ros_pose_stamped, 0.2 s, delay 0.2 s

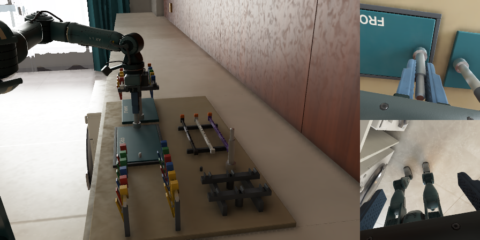R 395 -133 258, 0 0 -100, 0 -100 0, 110. L 136 602 92, 0 0 -100, -61 79 0, 15. Base. Camera 878 -189 481, -54 75 -37, 82 58 -2
right_pose: {position: {x: 0.3948, y: -0.1331, z: 0.2578}, orientation: {x: -1.000, y: 0.001, z: 0.000, w: 0.000}}
right_gripper: {position: 0.1100}
left_pose: {position: {x: 0.1362, y: 0.6017, z: 0.0916}, orientation: {x: 0.323, y: -0.946, z: 0.000, w: 0.000}}
left_gripper: {position: 0.0149}
base: {forward: 0.0000, left: 0.0000, turn_left: 0.000}

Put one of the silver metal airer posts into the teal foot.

right_pose: {position: {x: 0.3949, y: -0.1331, z: 0.2576}, orientation: {x: -1.000, y: 0.001, z: 0.000, w: 0.000}}
left_pose: {position: {x: 0.1362, y: 0.6017, z: 0.0896}, orientation: {x: 0.323, y: -0.947, z: 0.000, w: 0.001}}
left_gripper: {position: 0.0249}
base: {forward: 0.0001, left: 0.0000, turn_left: 0.000}
